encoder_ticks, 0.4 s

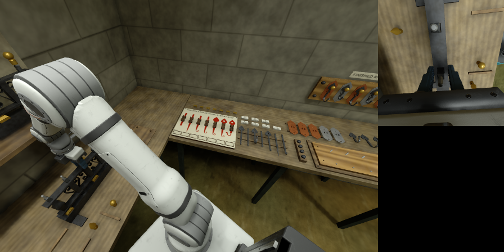R joints -16 31 102 0 46 81, 576 148 183, 1 0 -100, -90 -43 -1, 28. Torso joints 539. Base. Camera -21 89 774, 48 -53 -70, -74 -67 0
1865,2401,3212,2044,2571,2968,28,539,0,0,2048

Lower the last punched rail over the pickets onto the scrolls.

1865,2402,3211,2044,2571,2968,40,539,0,0,2048
